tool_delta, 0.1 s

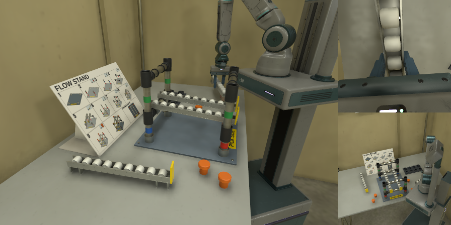R 300 382 1174, 0 100 0, -100 0 1, 34. Base. Camera 1227, 0 43 90, 100 0 0

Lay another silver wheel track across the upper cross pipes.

R502510439500500503466 B500500500
